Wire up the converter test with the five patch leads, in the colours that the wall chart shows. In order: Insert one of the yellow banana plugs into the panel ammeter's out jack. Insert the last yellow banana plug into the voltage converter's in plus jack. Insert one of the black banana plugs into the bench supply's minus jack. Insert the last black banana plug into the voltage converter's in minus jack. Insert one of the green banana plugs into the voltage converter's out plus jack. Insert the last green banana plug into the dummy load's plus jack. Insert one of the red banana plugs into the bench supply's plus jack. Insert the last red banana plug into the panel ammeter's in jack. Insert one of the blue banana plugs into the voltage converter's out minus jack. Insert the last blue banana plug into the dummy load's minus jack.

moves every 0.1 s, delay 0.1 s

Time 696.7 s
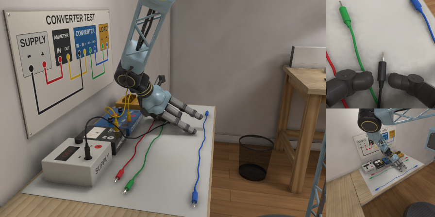C520 R508595484545578543579488439020t500478657i530622659m500521660r470622659e522455391

hold
hold
hold
R501500500t500502500i500503498m500497500r500503497
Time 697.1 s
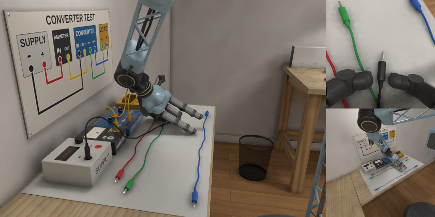C520 R508595484545578543579488439020t500477658i530622659m500521660r470622659e523455391

Rt500505500m500495500
hold
Rt500504500m500495500r500503497
Rt500503500m500495500
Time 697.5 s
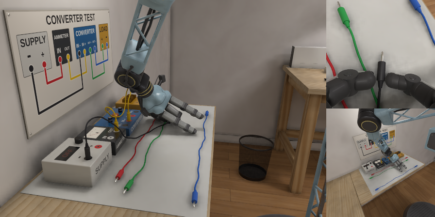C520 R508595484545578543579488439013t500481658i530624657m500517660r470622660e523455391

Rt500503500m500495500
Rt500504500m500495500
Rt500504500m500495500
Rt500503498i500499501m500495497r500503497
